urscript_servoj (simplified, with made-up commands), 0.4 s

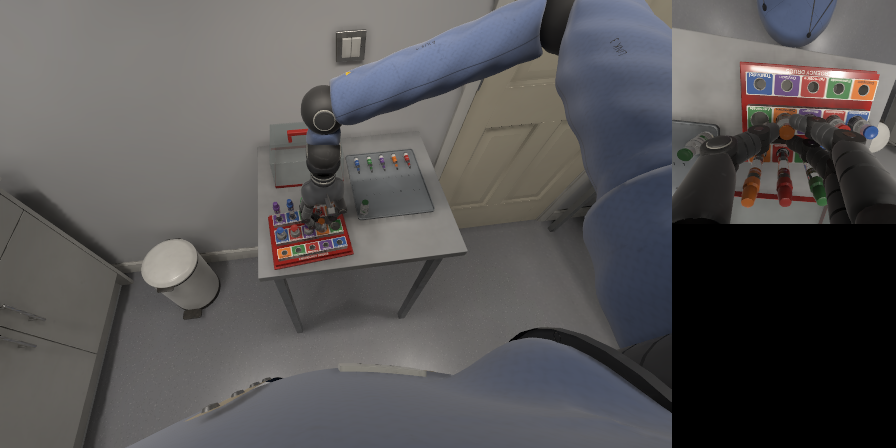R joints 89 26 -114 113 -65 -10 80, 618 -44 929, -1 5 -100, -7 100 5, 9, tips 0 -16 177, 15 16 179, -15 14 178. Torso joints 877. Base. Head -8 57. Camera 127 -15 1678, 53 -7 -84, -14 -99 0
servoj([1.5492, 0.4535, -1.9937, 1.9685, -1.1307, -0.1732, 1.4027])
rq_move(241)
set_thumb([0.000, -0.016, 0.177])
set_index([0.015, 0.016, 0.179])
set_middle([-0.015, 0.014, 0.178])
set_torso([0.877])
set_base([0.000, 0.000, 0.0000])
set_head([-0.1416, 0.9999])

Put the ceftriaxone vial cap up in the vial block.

servoj([1.5432, 0.4530, -1.9954, 1.9644, -1.1269, -0.1790, 1.3993])
rq_move(255)
set_thumb([0.000, -0.012, 0.176])
set_index([0.015, 0.011, 0.177])
set_middle([-0.015, 0.012, 0.177])
set_base([0.000, 0.000, 0.0002])
set_head([-0.1416, 0.9970])
